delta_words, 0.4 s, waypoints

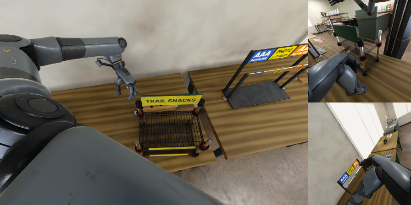R 582 259 95, -42 37 83, 89 -1 46, 96, tips 17 -13 122, 29 106 123, 6 107 125, -18 107 121. L -151 583 408, -21 88 -41, -91 -2 42, 46, tips 17 -15 123, 26 -78 125, 6 -78 124, -13 -40 67. Base. Camera 781, 0 85 53, 100 0 0

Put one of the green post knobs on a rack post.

R right 0t500500500i500499501m500500500r500499501 L left 96 down 36 near 8 tipnear 6 cw 24 tipleft 5 open 1t500500500i500500500r500500499 B500500500
